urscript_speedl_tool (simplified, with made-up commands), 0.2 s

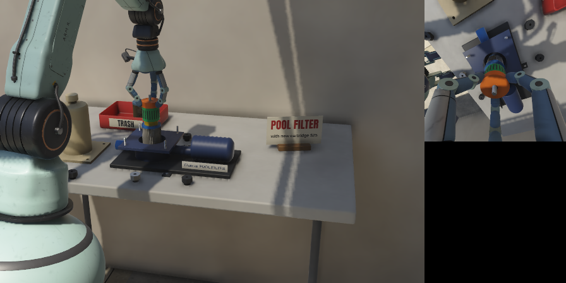R -178 450 1410, 0 100 -1, 92 1 38, 44, tips 0 -30 146, 26 15 146, -26 15 146. Base. Camera 1389, 0 38 93, 100 1 0

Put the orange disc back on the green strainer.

speedl(in_tool([-0.001, 0.000, 0.004, 0.00, 0.00, 0.00]), a=5)
rq_move(179)
set_thumb([0.000, -0.057, 0.017])
set_index([0.069, 0.033, 0.025])
set_middle([-0.074, 0.041, 0.028])
set_base([0.000, 0.000, 0.00])
